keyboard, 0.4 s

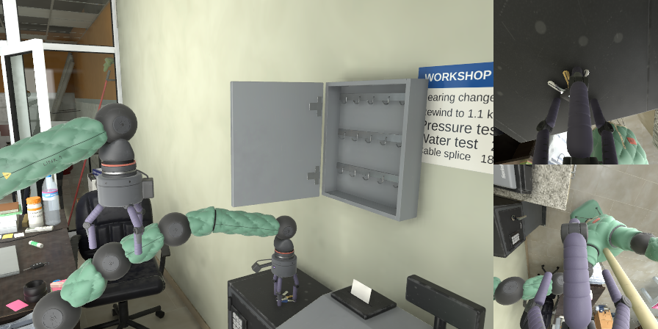R -246 294 690, 0 100 0, -27 0 -96, 102. L 121 660 1116, 0 100 0, 56 0 -83, 62. Camera 670, 0 18 98, 100 0 0

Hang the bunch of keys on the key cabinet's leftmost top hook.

L> s1 x10
